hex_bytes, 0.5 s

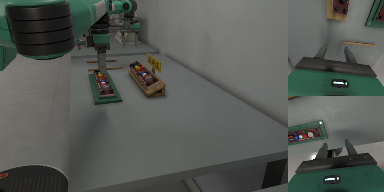R -145 218 800, 0 100 0, 27 0 -96, 60. L -80 235 1370, 0 100 1, -98 0 -21, 60. Base. Camera 1179, 0 37 93, 100 0 0

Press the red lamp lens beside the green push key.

done
